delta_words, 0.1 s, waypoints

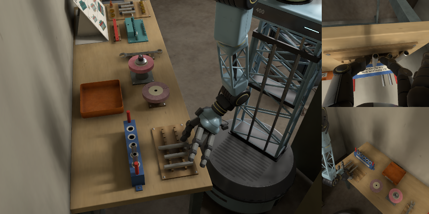R 95 992 794, -63 74 -25, 18 -17 -97, 26, tips 0 -26 176, 30 125 157, 0 23 178, -30 125 157. Camera 1884, -1 71 71, 100 1 0

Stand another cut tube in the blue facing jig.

R down 7 near 1 tipnear 1 close 1t500500499i500500500m500500500r500499501
